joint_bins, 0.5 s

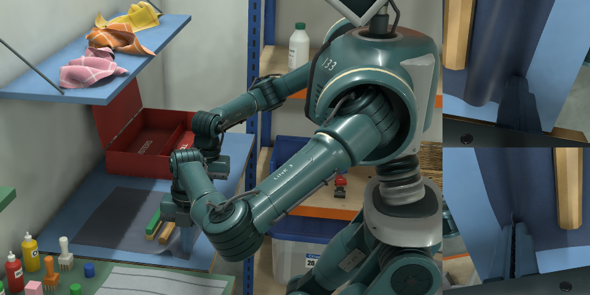R joints 52 25 -73 101 -124 94 -21, 403 -68 13, 1 1 -100, 100 0 1, 2. L joints 55 39 -77 107 -119 88 -26, 404 144 13, 1 0 -100, -100 1 -1, 0. Torso joints 385. Base. Camera 127 1272 799, 16 -89 -42, -98 -18 0

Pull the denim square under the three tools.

128 128 128 128 128 128 128 0 129 129 130 131 130 130 129 2 128 128 128 128
